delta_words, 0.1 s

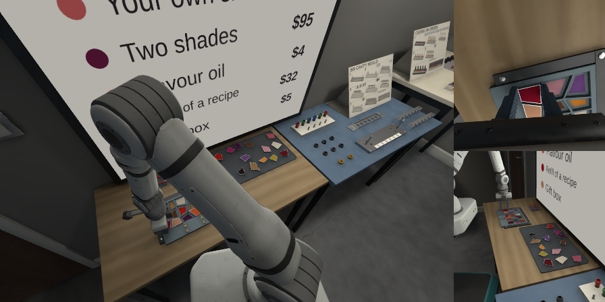R -239 750 286, -1 100 0, -33 0 94, 35. Base. Camera 774, 0 74 67, 100 0 0

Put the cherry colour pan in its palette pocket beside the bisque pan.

R down 1 near 1 tipaway 0 close 35 B500500500
